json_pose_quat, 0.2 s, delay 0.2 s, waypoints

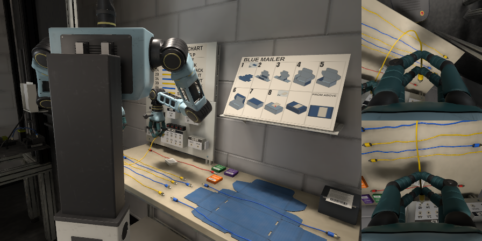R 421 -95 185, 0 2 -100, 60 80 1, 0, tips 19 -6 129, 19 4 129, -19 7 130, -19 -8 130. L 319 92 221, 0 1 -100, 12 99 1, 0, tips 19 5 131, 19 -5 132, -19 -9 131, -19 3 128. Base. Camera -741 -359 520, 97 11 -21, 12 -99 2
{"right": {"position": [0.421, -0.095, 0.185], "rotation": [0.005, -0.316, -0.949, -0.008], "gripper": 0.000, "thumb": [0.019, -0.006, 0.129], "index": [0.019, 0.004, 0.129], "middle": [-0.019, 0.007, 0.130], "ring": [-0.019, -0.008, 0.130]}, "left": {"position": [0.319, 0.092, 0.221], "rotation": [0.000, 0.062, 0.998, 0.003], "gripper": 0.000, "thumb": [0.019, 0.005, 0.131], "index": [0.019, -0.005, 0.132], "middle": [-0.019, -0.009, 0.131], "ring": [-0.019, 0.003, 0.128]}, "base": [0.000, 0.000, 0.000]}

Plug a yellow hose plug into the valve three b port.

{"right": {"position": [0.420, -0.101, 0.191], "rotation": [0.007, -0.315, -0.949, -0.003], "thumb": [0.019, 0.005, 0.124], "index": [0.019, -0.012, 0.119], "middle": [-0.019, -0.012, 0.119], "ring": [-0.019, 0.012, 0.119]}, "left": {"position": [0.319, 0.089, 0.218], "rotation": [0.000, 0.072, 0.997, 0.002], "thumb": [0.019, -0.012, 0.122], "index": [0.019, 0.021, 0.116], "middle": [-0.019, 0.011, 0.119], "ring": [-0.019, -0.012, 0.119]}}
